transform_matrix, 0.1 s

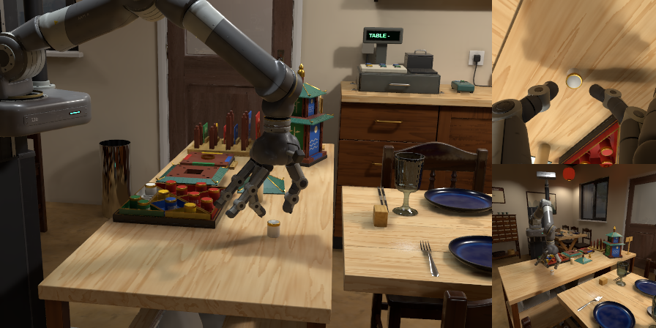R 735 175 74, 0 0 -100, -50 -86 0, 46, tips 0 -35 176, 30 122 160, 0 33 178, -30 125 157. Base. Camera 1417 -949 515, -54 80 -25, 83 56 2
matrix: 0.865 -0.502 -0.005 0.735 -0.502 -0.865 -0.002 0.175 -0.003 0.004 -1.000 0.074; gripper: 0.046; thumb: 0.000 -0.035 0.176; index: 0.030 0.122 0.160; middle: 0.000 0.033 0.178; ring: -0.030 0.125 0.157
base: 0.000 0.000 0.000

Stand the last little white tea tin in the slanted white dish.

matrix: 0.865 -0.501 -0.002 0.734 -0.501 -0.865 -0.001 0.175 -0.001 0.002 -1.000 0.073; gripper: 0.041; thumb: 0.000 -0.031 0.176; index: 0.030 0.125 0.157; middle: 0.000 0.029 0.178
